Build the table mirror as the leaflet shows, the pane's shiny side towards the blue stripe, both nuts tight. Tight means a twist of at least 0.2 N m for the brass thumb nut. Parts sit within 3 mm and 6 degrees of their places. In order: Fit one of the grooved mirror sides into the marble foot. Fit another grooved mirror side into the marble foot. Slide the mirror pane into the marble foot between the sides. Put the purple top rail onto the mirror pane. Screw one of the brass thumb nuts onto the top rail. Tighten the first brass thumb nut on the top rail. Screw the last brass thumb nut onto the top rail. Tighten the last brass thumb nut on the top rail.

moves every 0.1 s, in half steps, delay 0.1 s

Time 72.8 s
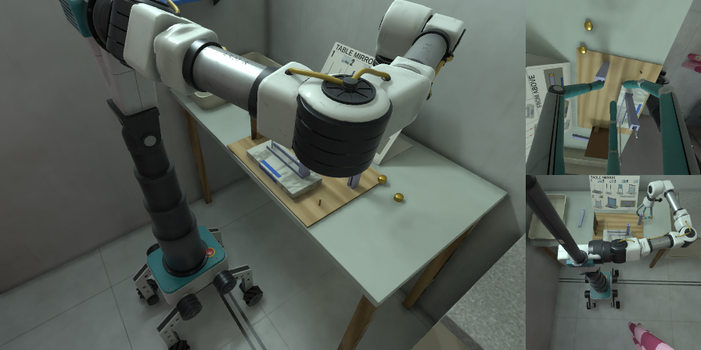C543 R562618413495599510405498468044t500472700i525514699m476514700e521549329

R518480522491470492500e526460531
R517478519491472492500e522472529
R513480514492478493500e518484524
R509482512494482494500e517488519
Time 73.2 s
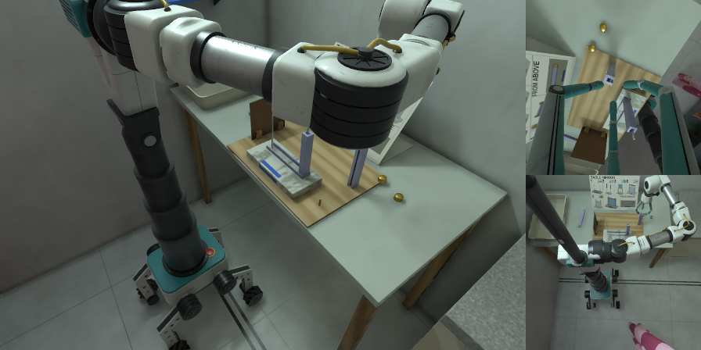C543 R565615416498600503413500450044t500472700i525514699m476514700e526543335

R508484509493486496500e510490515
R505488507495488497500e507492511
R504490505497492498500e504496509
Re499498502
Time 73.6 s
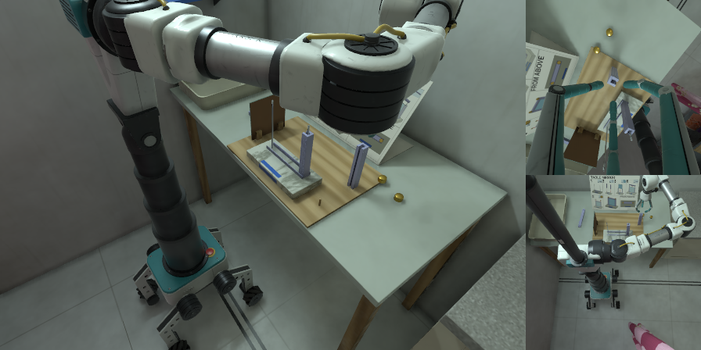C543 R567614417499600500417500444044t500472700i525514699m476514700e527542338

hold
hold
R495500501
R495514501
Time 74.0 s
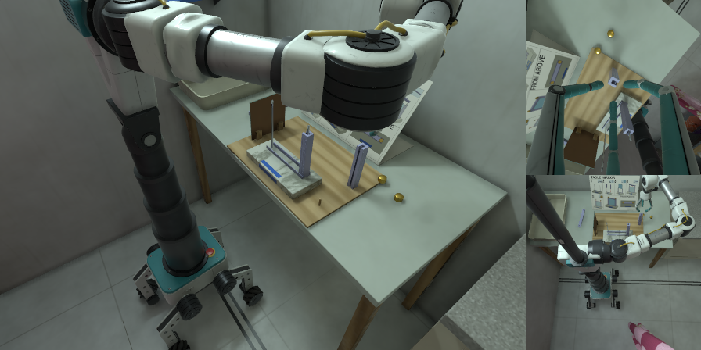C543 R567613417499600500418500443044t500472700i525514699m476514700e528541338

R497530501
R497544501
R497552501499498497500
R497558501
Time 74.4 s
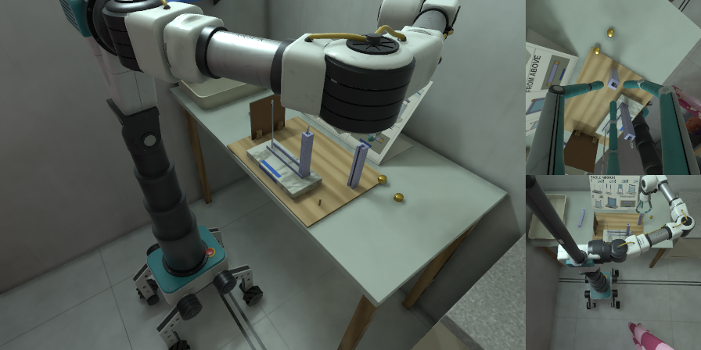C543 R568620417500600500418500443044t500472700i525514699m476514700e528543338

R497562501
R497572501
R497580501t500503500i498499500m503499500
R497580501t500505500i496497500m505498500
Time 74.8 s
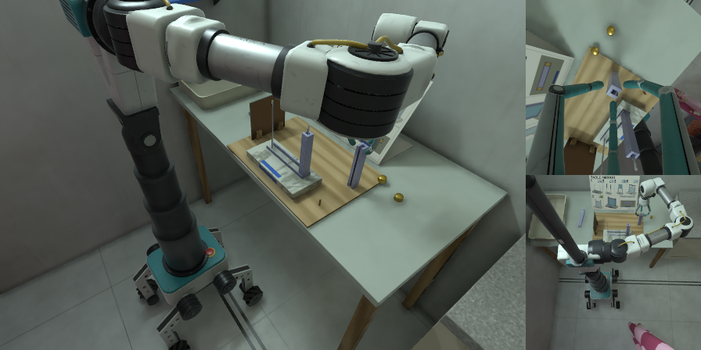C543 R568633417500600500418500442043t500472700i525514699m476514700e528546339

R497568501t500505500m504498500
R496546500t500505500i496498500m504497500
R496524500t500505500i496498500m504497500
Rt500505500i496498500m504497500
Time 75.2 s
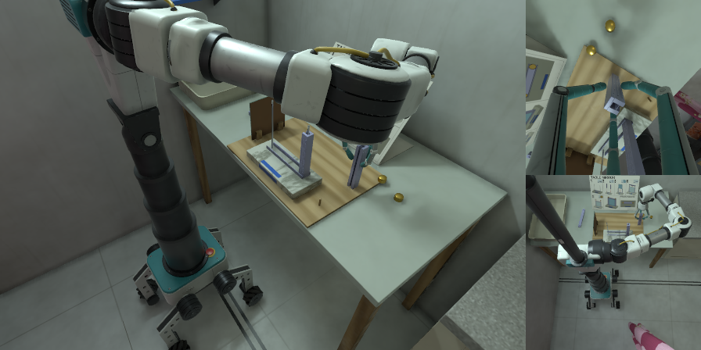C543 R568642417500600500418500442030t500480700i519511699m482510700e529549340

Rt500505500i496498500m504498500
Rt500505500i499500500m501500500
Rt500505500
Rt500501499i497499499m503499499
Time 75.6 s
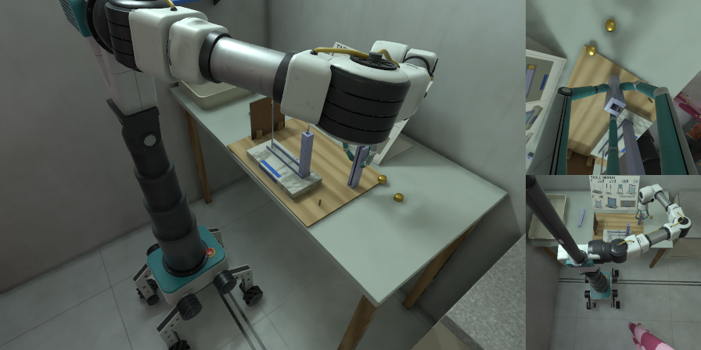C543 R568643418501600500418500442024t500485700i518511700m483510700e529549340

R497494501t500504498i491495497m509495497
R497478501t500506497i487492495m513492495e499486495
R496458500i488494496m512494496e497486494
R491434504500494500500e496480491
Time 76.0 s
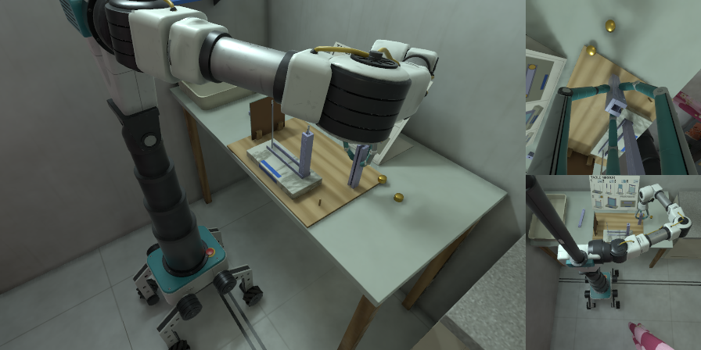C543 R568640417501600500418500442021t500486698i517509699m484508699e529547340

R483418509500484500500
R472400516500468500500
R460390525498454499500m512496497
R446384534497446501500
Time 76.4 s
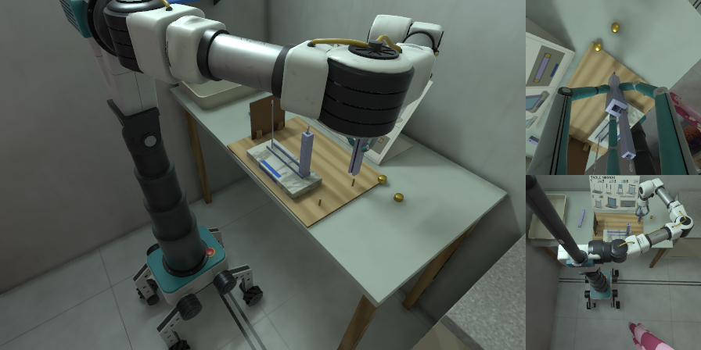C543 R564625420501600500428501430021t500487698i517509699m484508699e528544338

R439386538497442501500
R434390543497442501500
R427396546497442501500
R421400549497442501500t500505499i488496497m513495496
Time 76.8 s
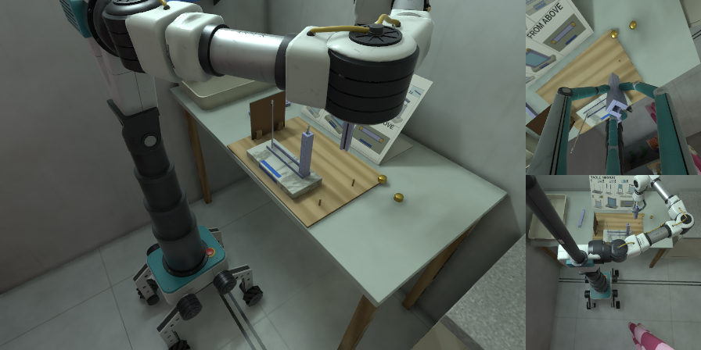C543 R554606426501600499456500410020t500487698i517509699m484508700e530540342

R416406553497440501500e517466538
R412414556497440501500
R406422559497440501500
R401432563497442501500
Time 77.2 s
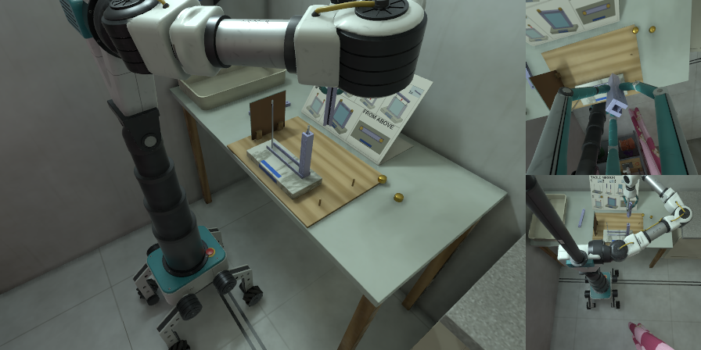C543 R539591436502600498491499400021t500487699i517509699m485508699e534534350

R398440566497442501500
R395450566497442501500
R392460567496442502500i487496496m513496496
R391474569498442503500e517474586
